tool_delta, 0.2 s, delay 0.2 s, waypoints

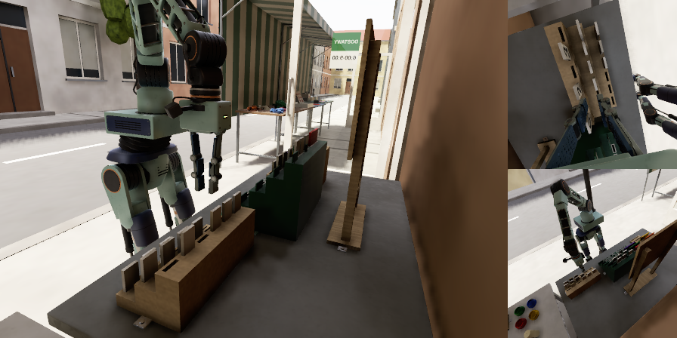R -99 219 611, 1 100 0, -91 1 41, 24. Base. Camera 422, 1 29 96, 100 -4 0

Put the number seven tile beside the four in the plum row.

R595509533500500499500 B500500500
